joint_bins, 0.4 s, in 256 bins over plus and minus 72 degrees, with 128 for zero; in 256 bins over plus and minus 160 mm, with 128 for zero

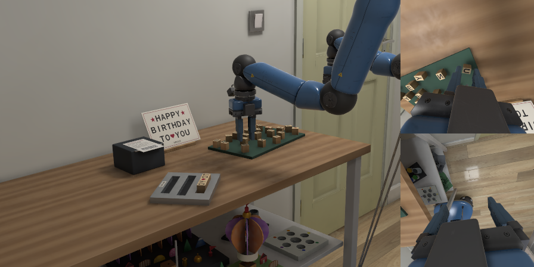R joints 9 21 89 0 -110 -9, 549 -291 98, 0 0 -100, 0 -100 0, 94. L joints 7 13 95 0 -108 146, 507 266 64, 0 0 -100, 46 89 0, 28. Torso joints 707. Base. Camera -536 1363 505, 73 -63 -27, -66 -75 -4

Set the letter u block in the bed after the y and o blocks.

128 128 128 128 128 128 255 128 127 123 128 134 128 77 128 128 128 128
